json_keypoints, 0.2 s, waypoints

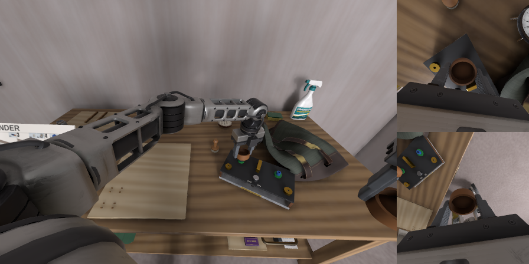R 342 -165 1101, 0 0 -100, -34 -94 0, 57. L 565 90 882, 0 1 -100, 72 -70 0, 56. Base. Head 30 38. Camera 113 43 1317, 68 40 -61, 50 -87 0
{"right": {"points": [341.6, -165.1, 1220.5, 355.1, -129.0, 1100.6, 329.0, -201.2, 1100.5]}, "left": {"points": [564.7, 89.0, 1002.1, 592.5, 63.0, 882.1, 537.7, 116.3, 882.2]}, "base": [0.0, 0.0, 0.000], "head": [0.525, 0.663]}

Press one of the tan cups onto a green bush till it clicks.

{"right": {"points": [343.8, -164.1, 1220.3, 355.5, -132.7, 1100.3, 332.8, -195.6, 1100.3]}, "left": {"points": [564.7, 89.2, 1000.1, 588.8, 66.3, 880.1, 541.4, 113.0, 880.1]}, "base": [0.5, 0.0, 0.000], "head": [0.523, 0.663]}
